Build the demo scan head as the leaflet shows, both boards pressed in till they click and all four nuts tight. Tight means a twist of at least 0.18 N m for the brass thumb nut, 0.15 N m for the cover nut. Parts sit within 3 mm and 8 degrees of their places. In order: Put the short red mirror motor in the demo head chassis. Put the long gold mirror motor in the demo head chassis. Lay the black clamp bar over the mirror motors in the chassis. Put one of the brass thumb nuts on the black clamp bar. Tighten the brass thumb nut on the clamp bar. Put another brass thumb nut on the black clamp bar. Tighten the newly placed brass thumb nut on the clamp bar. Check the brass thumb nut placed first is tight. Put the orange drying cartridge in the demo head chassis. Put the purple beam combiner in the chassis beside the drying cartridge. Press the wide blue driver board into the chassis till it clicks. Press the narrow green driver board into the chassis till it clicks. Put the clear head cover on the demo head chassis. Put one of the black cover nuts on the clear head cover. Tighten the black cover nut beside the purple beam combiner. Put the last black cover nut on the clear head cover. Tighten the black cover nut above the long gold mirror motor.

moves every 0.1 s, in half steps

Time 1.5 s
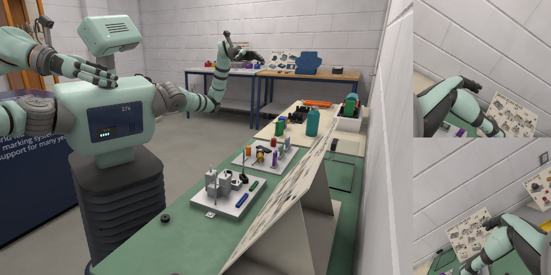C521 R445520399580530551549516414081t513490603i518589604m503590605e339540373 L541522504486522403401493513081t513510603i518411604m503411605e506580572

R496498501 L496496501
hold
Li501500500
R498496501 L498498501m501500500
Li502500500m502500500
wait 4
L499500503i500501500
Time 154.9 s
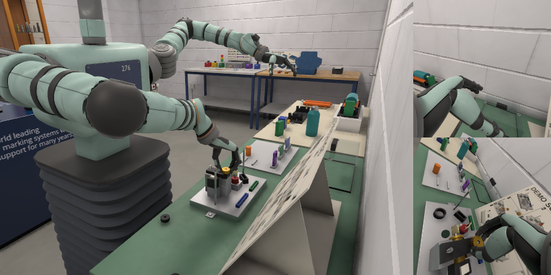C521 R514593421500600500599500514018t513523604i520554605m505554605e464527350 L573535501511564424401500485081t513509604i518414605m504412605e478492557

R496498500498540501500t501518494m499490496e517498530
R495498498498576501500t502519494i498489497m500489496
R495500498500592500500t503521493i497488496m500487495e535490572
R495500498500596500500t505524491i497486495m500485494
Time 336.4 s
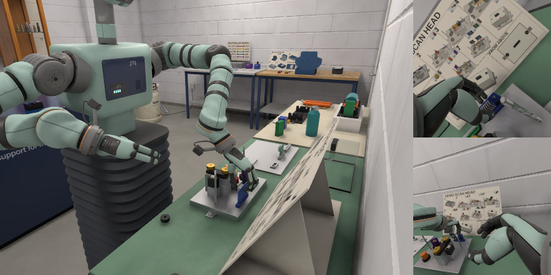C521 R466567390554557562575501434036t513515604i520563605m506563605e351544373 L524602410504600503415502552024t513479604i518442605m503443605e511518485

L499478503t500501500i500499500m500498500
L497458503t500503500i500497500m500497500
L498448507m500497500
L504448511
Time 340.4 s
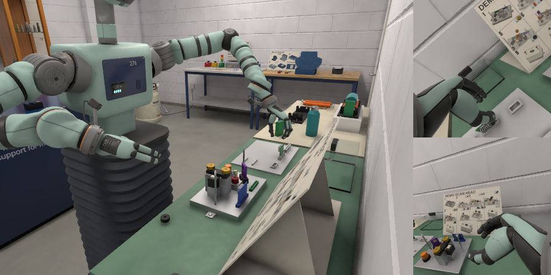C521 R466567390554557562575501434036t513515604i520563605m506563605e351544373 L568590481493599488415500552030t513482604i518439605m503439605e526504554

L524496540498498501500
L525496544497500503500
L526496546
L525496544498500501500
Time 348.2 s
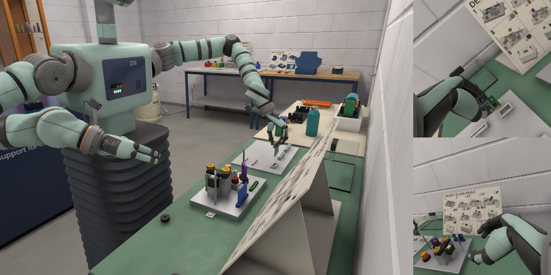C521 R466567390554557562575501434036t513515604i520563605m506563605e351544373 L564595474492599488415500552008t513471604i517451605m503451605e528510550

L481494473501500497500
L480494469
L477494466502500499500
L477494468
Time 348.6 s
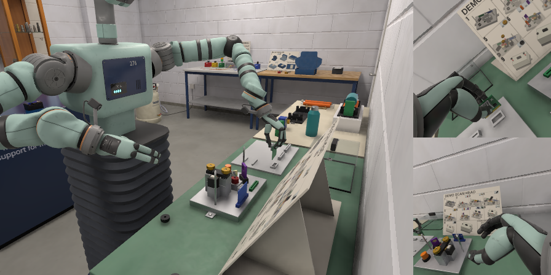C521 R466567390554557562575501434036t513515604i520563605m506563605e351544373 L560594467493599489415500552008t513471604i517451605m503451605e528511545

L480494469
L481494473502500499500
L481494473
L478494470501500497500e501494468
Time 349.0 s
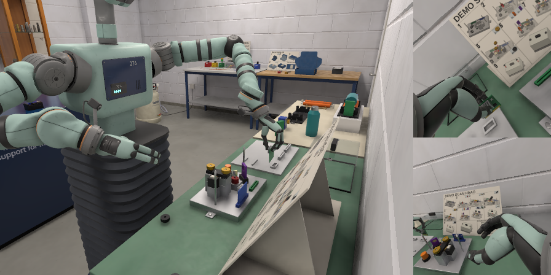C521 R466567390554557562575501434036t513515604i520563605m506563605e351544373 L556594461494599490415500552008t513471604i517451605m503451605e529511539

L477494468
L477494468502500499500
L480494469
L481494473
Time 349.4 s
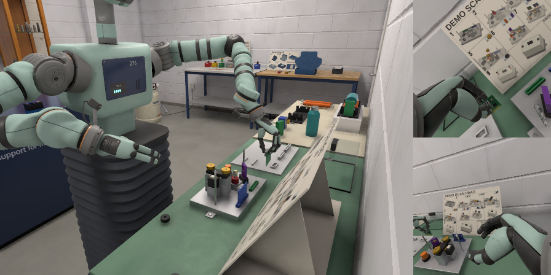C521 R466567390554557562575501434036t513515604i520563605m506563605e351544374 L551593452495599492415500552008t513471604i517451605m503451605e529510532

L482494475502500499500
L481496471
L478496470501500497500
L476496469
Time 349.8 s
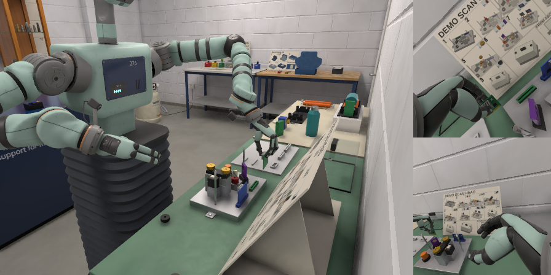C521 R466567390554557562575501434036t513515604i520563605m506563605e351544374 L547593446496600493415500552008t513471604i517451605m503451605e529510525

L476496470
L479496473502500499500
L482496475
L479498473
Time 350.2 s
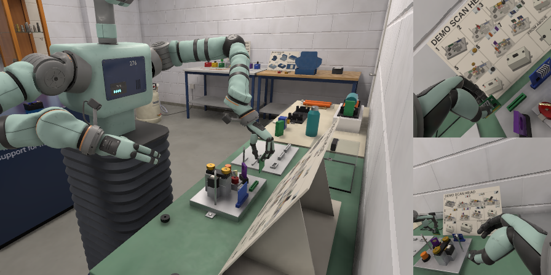C521 R466567390554557562575501434036t513515604i520563605m506563605e351544374 L543593439496600494415500552008t513471604i517451605m503451605e527510518

L477498472502502499500
L474500469
L472502470501500497500
L476502475
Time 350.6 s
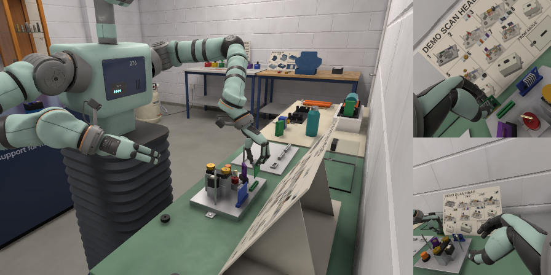C521 R466567390554557562575501434036t513515604i520563605m506563605e351544374 L537593432497600496415500553008t513471604i517451605m503451605e525511510

L483506483
L489516493
L496520500
L498512501t500491497m501503499
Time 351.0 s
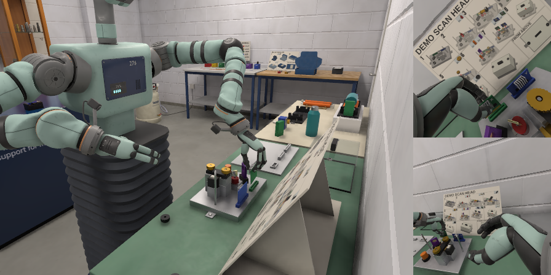C521 R466567390554557562575501434036t513515604i520563605m506563605e351544374 L535597429497600496415500553008t513471604i517451605m503451605e524514507

hold
hold
hold
hold
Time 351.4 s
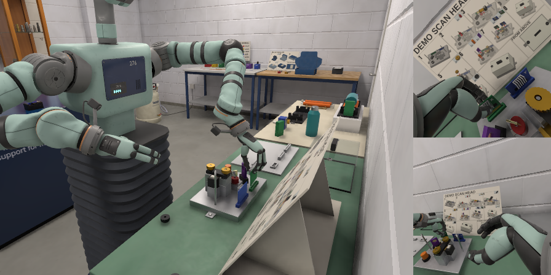C521 R466567390554557562575501434036t513515604i520563605m506563605e351544374 L534598429497600495415500553008t513471604i517451605m504450605e524514507

hold
hold
L501498504
L502496506
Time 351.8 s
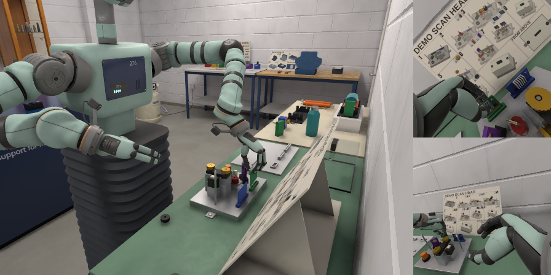C521 R466567390554557562575501434036t513515604i520563605m506563605e351544374 L535598429497600495415500553008t513471604i517451605m504450605e524514507

hold
hold
L499498503
hold
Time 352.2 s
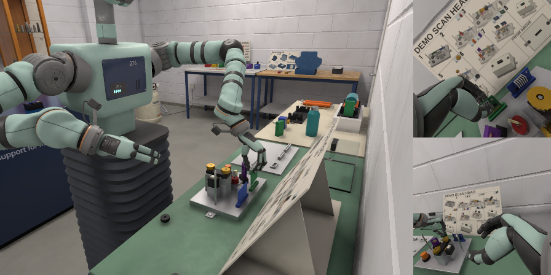C521 R466567390554557562575501434036t513515604i520563605m506563605e351544374 L535597429497600495415500553008t513471604i517451605m504450605e524514507

hold
hold
hold
hold
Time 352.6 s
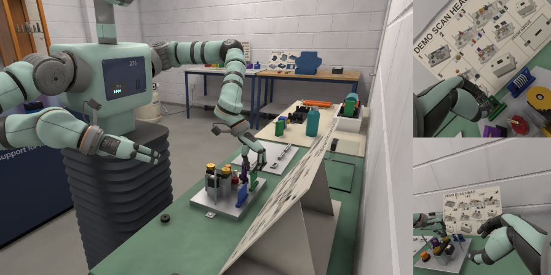C521 R466567390554557562575501434036t513515604i520563605m506563605e351544374 L535598429497600495415500553008t513471604i517451605m504450605e524514507

hold
hold
hold
hold
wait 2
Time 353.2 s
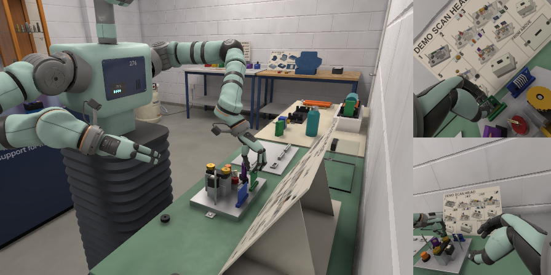C521 R466567390554557562575501434036t513515604i520563605m506563605e351544374 L535598429497600495415500553008t513471604i517451605m504450605e524514507

hold
hold
hold
hold
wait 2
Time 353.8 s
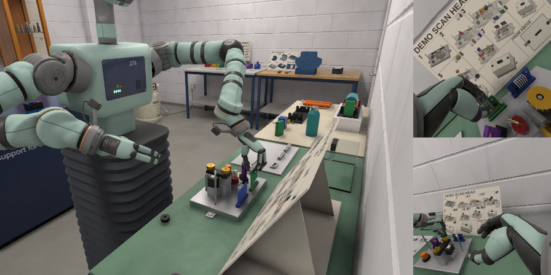C521 R466567390554557562575501434036t513515604i520563605m506563605e351544374 L535598429497600495415500553008t513471604i517451605m504450605e524514507

L499500503502498499500
L498502501
L500502500499498498500
L501502502
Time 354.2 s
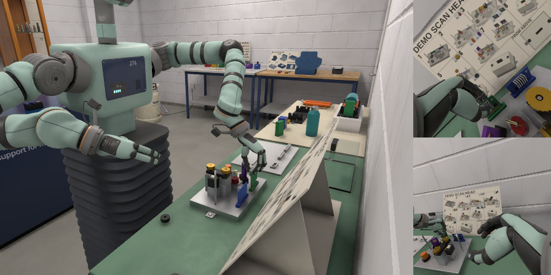C521 R466567390554557562575501434036t513515604i520563605m506563605e351544374 L535598429498600496414500552008t513471604i517451605m504450605e524515506

L500502504t502491498
L500502504
L499502503
L500502500
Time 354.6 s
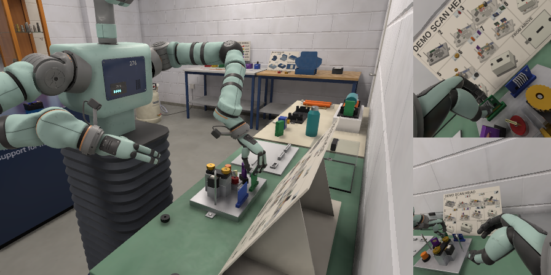C521 R466567390554557562575501434036t513515604i520563605m506563605e351544374 L535600429498600496414501551008t513471604i517451605m504451605e524516506

hold
L498500501
L497500503496500501500
L500500504493500505500
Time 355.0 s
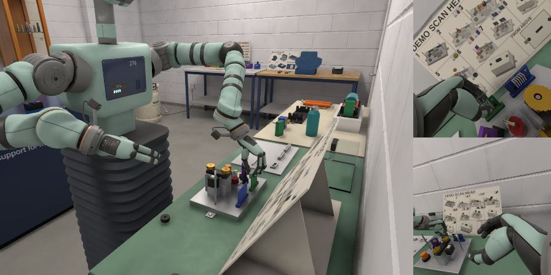C521 R466567390554557562575501434036t513515604i520563605m506563605e351544374 L535600428498600495414501551008t513471604i517451605m504451605e524517506

L503500507488500509500
L504502511483500511500
L504504511488500507500
L503502507
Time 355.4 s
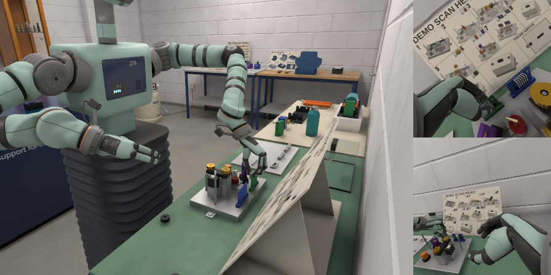C521 R466567390554557562575501434036t513515604i520563605m506563605e351544374 L536601430492599486414500551008t513471604i517451605m504451605e526520512

hold
hold
hold
hold
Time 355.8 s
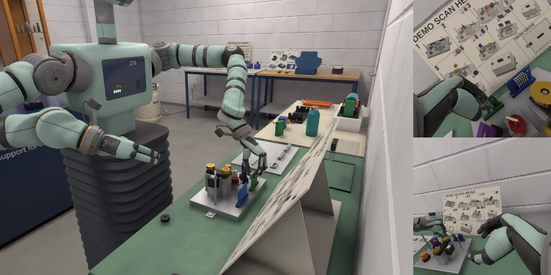C521 R466567390554557562575501434036t513515604i520563605m506563605e351544374 L535602430492599486414500551008t513471604i517451605m504451605e526520512

hold
L500498504
L499500503t502481492i500513495m500506497
L501502502t504468483i499522489m500511495
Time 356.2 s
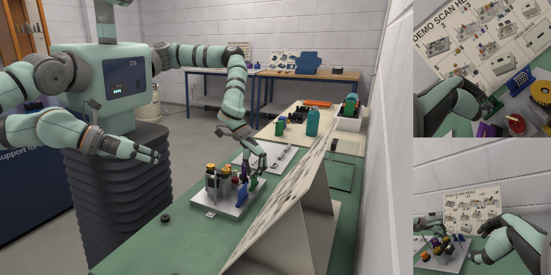C521 R466567390554557562575501434036t513515604i520563605m506563605e351544374 L536602430492599486414500551007t513470604i518451605m504451605e526520512

L501504502t505463476i498526485m500514493
L499506503
L500508504t506463477i498527485m501514493
L500512504
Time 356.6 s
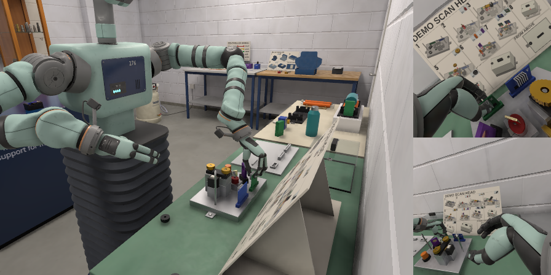C521 R465567390554557562575500434036t513515604i520563605m506563605e351544373 L536602430492599485414501551006t513469604i518452605m503451605e526521512

L500516504
L500518504
L500518504
hold
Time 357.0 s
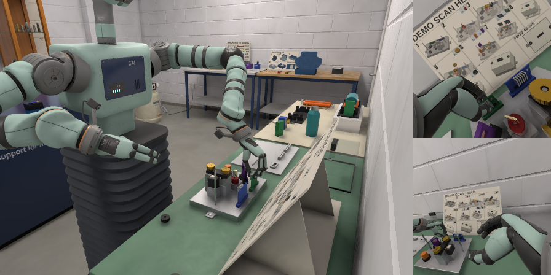C521 R465567390554557562575500434036t513515604i520563605m506563605e351544373 L536603430492599485414501551006t513470604i518452605m504451605e526521512

hold
L500510504
L500502504
L499494503
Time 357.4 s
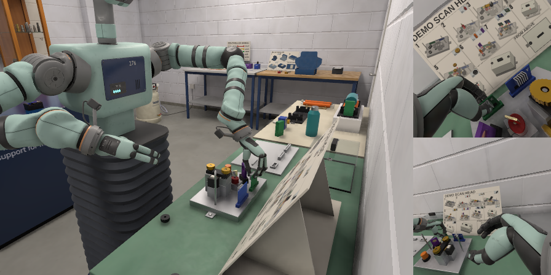C521 R466567390554557562575501434036t513515604i520563605m506563605e351544373 L536602430492599485414500551006t513470604i518452605m504451605e526521512

L499490503
L500490504
L500490504
hold
hold
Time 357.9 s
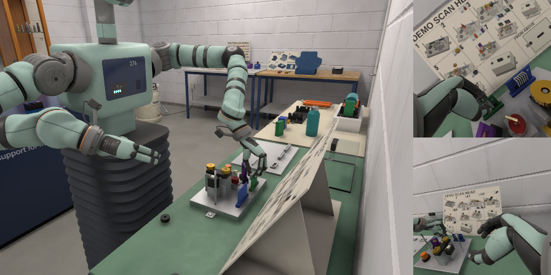C521 R466567390554557562575501434036t513515604i520563605m506563605e351544374 L536602430492599486414500551006t513470604i518452605m504451605e526520512

hold
L499494503t504470485i499521490m500511495
L499498503t501489496i499507497m500504498
Lt500501500i500499500m500499500
Li501499500
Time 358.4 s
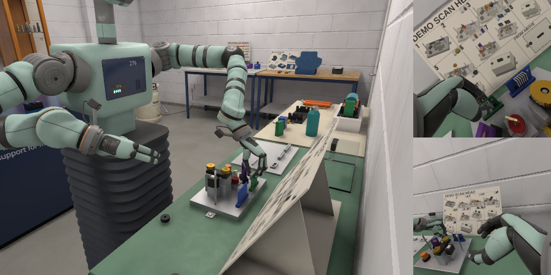C521 R466567390554557562575501434036t513515604i520563605m506563605e351544374 L536602430492599486414500551009t513472604i517450606m503450606e526520512

Lt500501500i501498500m501498500
Lt500502500i500498500m500498500
Lt500505500i500495500m500494500
Lt500508500i500493500m500494500
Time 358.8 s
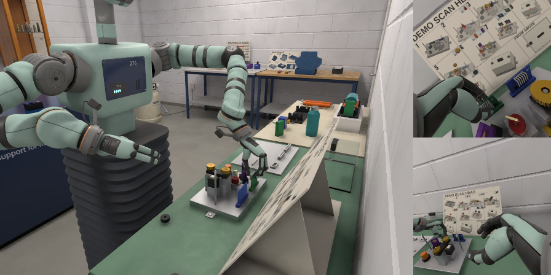C521 R466567390554557562575501434036t513515604i520563605m506563605e351544374 L536602430492599486414500551017t513475604i518447606m503446606e526520512

Lt500505500
Li500497500
hold
hold
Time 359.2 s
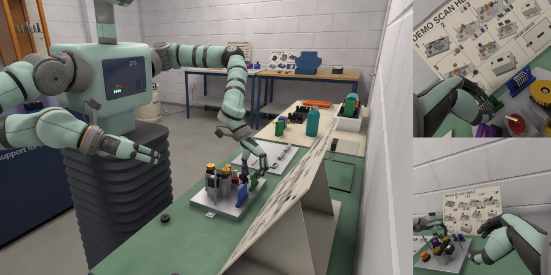C521 R466567390554557562575501434036t513515604i520563605m506563605e351544374 L536602430492599486414500551024t513479604i518442606m504443606e526520512

hold
hold
hold
hold
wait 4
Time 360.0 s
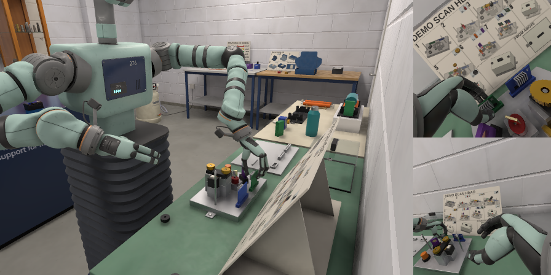C521 R466567390554557562575501434036t513515604i520563605m506563605e351544374 L536602430492599486414500551024t513479604i518442606m504443606e526520512

hold
hold
hold
hold
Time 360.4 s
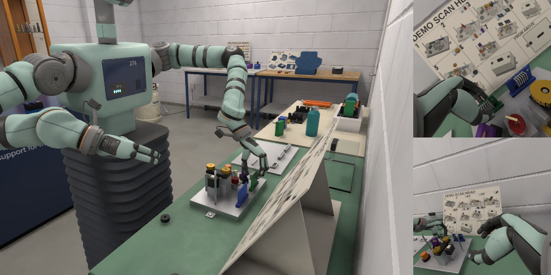C521 R466567390554557562575501434036t513515604i520563605m506563605e351544374 L536602430492599486414500551024t513479604i518442606m504443606e526520512

hold
hold
hold
hold
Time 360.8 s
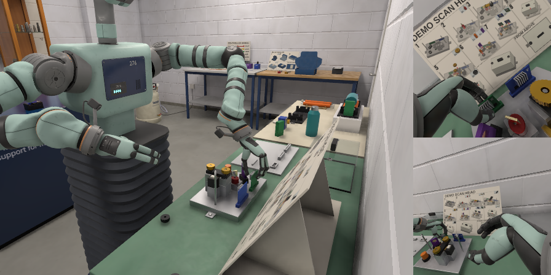C521 R466567390554557562575501434036t513515604i520563605m506563605e351544374 L536602430492599486414500551024t513479604i518442606m504443606e526520512

hold
hold
hold
hold
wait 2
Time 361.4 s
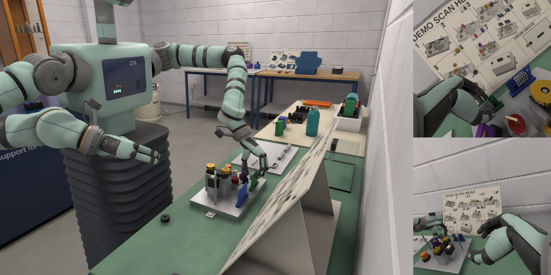C521 R466567390554557562575501434036t513515604i520563605m506563605e351544374 L536602430492599486414500551024t513479604i518442606m504443606e526520512

hold
hold
hold
hold
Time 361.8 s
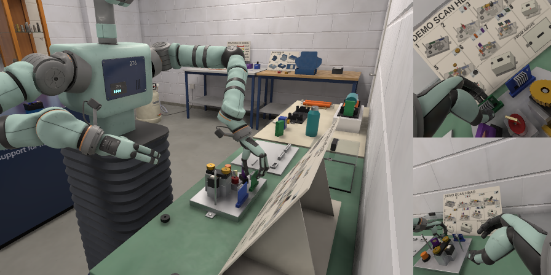C521 R466567390554557562575501434036t513515604i520563605m506563605e351544374 L536602430492599486414500551024t513479604i518442606m504443606e526520512

hold
hold
hold
hold
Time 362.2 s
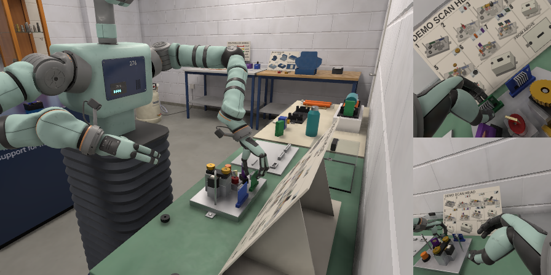C521 R466567390554557562575501434036t513515604i520563605m506563605e351544374 L536602430492599486414500551024t513479604i518442606m504443606e526520512

hold
hold
hold
hold
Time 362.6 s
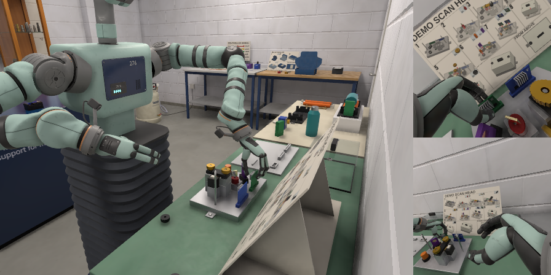C521 R466567390554557562575501434036t513515604i520563605m506563605e351544374 L536602430492599486414500551024t513479604i518442606m504443606e526520512

hold
hold
hold
hold
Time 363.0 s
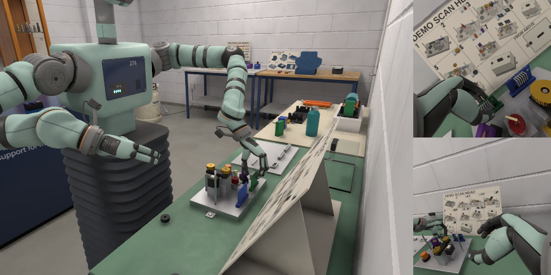C521 R466567390554557562575501434036t513515604i520563605m506563605e351544374 L536602430492599486414500551024t513479604i518442606m504443606e526520512

hold
hold
hold
hold
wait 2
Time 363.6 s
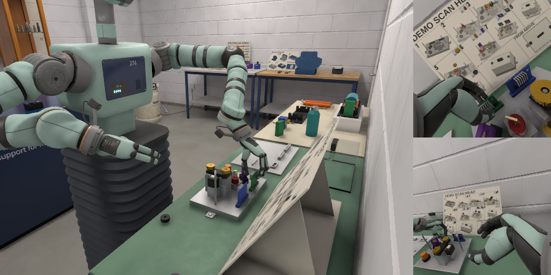C521 R466567390554557562575501434036t513515604i520563605m506563605e351544374 L536602430492599486414500551024t513479604i518442606m504443606e526520512

hold
hold
hold
hold
hold
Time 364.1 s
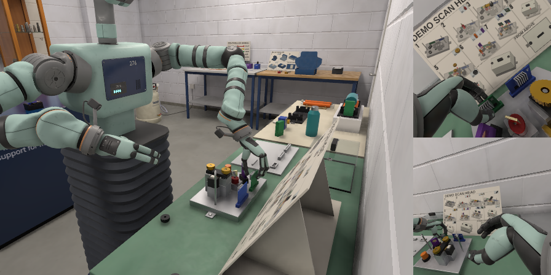C521 R466567390554557562575501434036t513515604i520563605m506563605e351544374 L536602430492599486414500551024t513479604i518442606m504443606e526520512

hold
hold
hold
hold
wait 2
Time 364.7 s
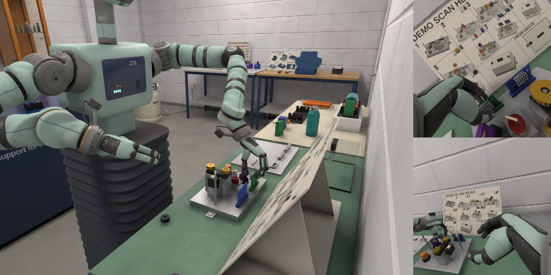C521 R466567390554557562575501434036t513515604i520563605m506563605e351544374 L536602430492599486414500551024t513479604i518442606m504443606e526520512

hold
hold
hold
hold
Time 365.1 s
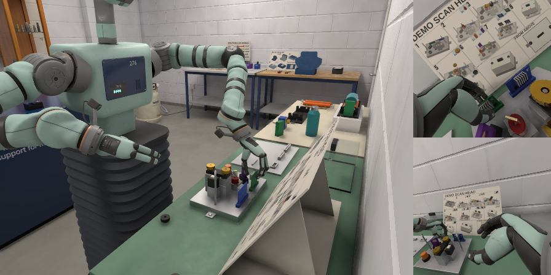C521 R466567390554557562575501434036t513515604i520563605m506563605e351544374 L536602430492599486414500551024t513479604i518442606m504443606e526520512

hold
hold
hold
hold
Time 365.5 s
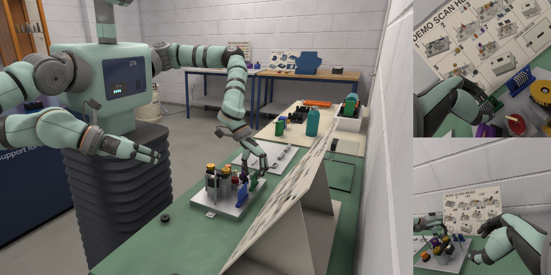C521 R466567390554557562575501434036t513515604i520563605m506563605e351544374 L536602430492599486414500551024t513479604i518442606m504443606e526520512

hold
hold
hold
hold
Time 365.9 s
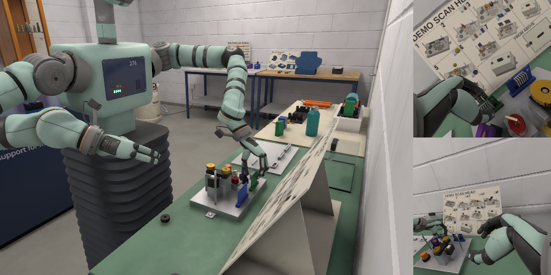C521 R466567390554557562575501434036t513515604i520563605m506563605e351544374 L536602430492599486414500551024t513479604i518442606m504443606e526520512

hold
hold
hold
hold
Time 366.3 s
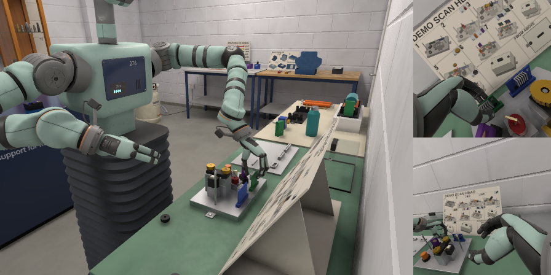C521 R466567390554557562575501434036t513515604i520563605m506563605e351544374 L536602430492599486414500551024t513479604i518442606m504443606e526520512

hold
hold
hold
hold
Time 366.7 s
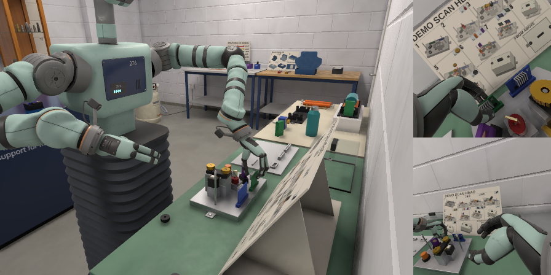C521 R466567390554557562575501434036t513515604i520563605m506563605e351544374 L536602430492599486414500551024t513479604i518442606m504443606e526520512

hold
hold
hold
hold
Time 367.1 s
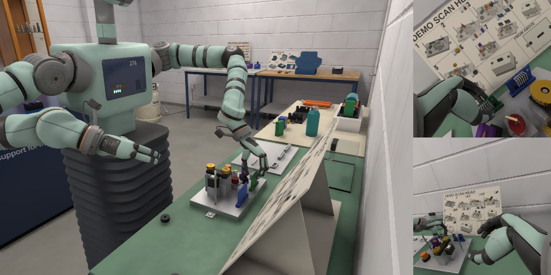C521 R466567390554557562575501434036t513515604i520563605m506563605e351544374 L536602430492599486414500551024t513479604i518442606m504443606e526520512

hold
hold
hold
hold
